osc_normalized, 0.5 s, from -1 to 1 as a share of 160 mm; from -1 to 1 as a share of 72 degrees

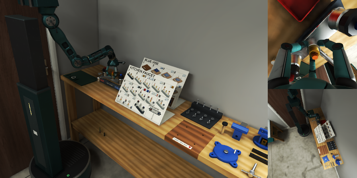R 472 -227 92, -9 -6 -99, -99 -11 9, 34, tips 0 -23 151, 22 13 152, -24 14 152. Base. Camera -791 -1238 791, 76 47 -45, 55 -83 5

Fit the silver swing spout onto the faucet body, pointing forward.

[0.000, 0.000, 0.000, 0.000, 0.000, 0.000, 0.43, 0.000, -0.123, 0.037, 0.202, 0.096, 0.110, -0.202, 0.093, 0.110, 0.000, 0.000, 0.000]
